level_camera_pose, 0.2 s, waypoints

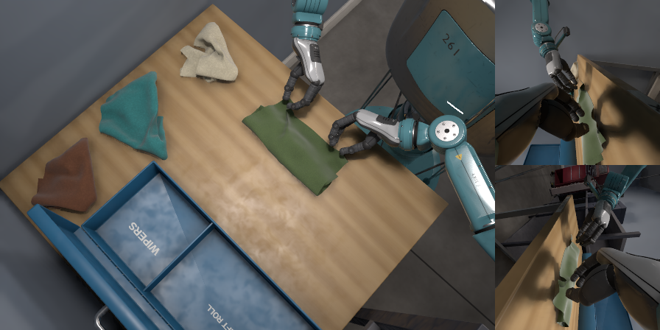R 108 880 429, -49 73 -48, 50 -21 -84, 14, tips 15 32 124, 21 61 125, 4 61 125. L 216 881 318, -61 73 -30, 64 23 -73, 14, tips 15 -32 124, 21 -61 125, 4 -61 125. Base. Camera 1773, 1 96 29, 100 -1 0
R527720357451573452550479416014t500500500i500500500m500500500 L554720329439573470564523427014t500500500i500500500m500500500 B500500500

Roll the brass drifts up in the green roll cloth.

R527720357452574453549479416014t500499500 L554720329440574470564523427014t501500500i500499500
